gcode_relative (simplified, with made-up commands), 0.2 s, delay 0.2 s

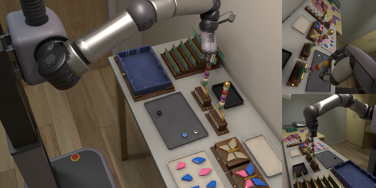R 584 -166 211, 0 0 -100, -44 -90 0, 9, tips 15 24 90, 15 53 92, 6 38 53, -9 35 47. Base. Camera -2 -937 1088, 26 61 -75, 92 -39 0

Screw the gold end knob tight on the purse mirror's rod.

G91 G1 X0.2 Y-0.3 Z-0.3 A0.0 B0.1 C16.5 S14.0
M100 (thumb) -1.0 -3.1 -0.1
M100 (index) -0.7 3.0 0.1
